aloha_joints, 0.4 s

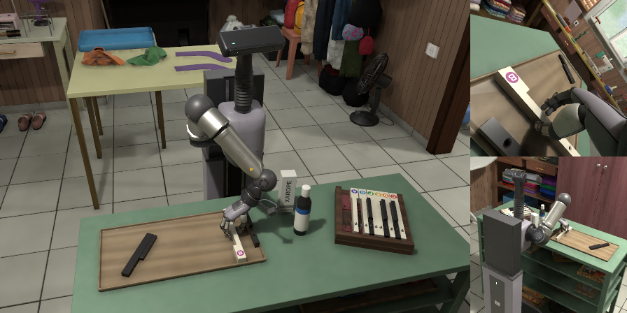R joints 140 11 33 104 -63 -80 146, 460 -127 33, -1 0 -100, 4 -100 0, 20, tips 12 23 104, 20 56 106, 5 56 106, -8 34 55. Torso joints 667. Base. Camera 1377 -358 945, -81 20 -55, 23 97 2
[2.445, 0.185, 0.580, 1.819, -1.094, -1.399, 2.545, 0.25, 0.012, 0.023, 0.104, 0.020, 0.056, 0.106, 0.005, 0.056, 0.106, -0.008, 0.034, 0.055, 0.667, 0.000, 0.000, 0.000]

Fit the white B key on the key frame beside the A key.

[2.439, 0.184, 0.578, 1.821, -1.098, -1.391, 2.551, 0.17, 0.012, 0.028, 0.105, 0.020, 0.050, 0.106, 0.005, 0.050, 0.106, -0.008, 0.034, 0.055, 0.667, 0.000, 0.000, 0.000]
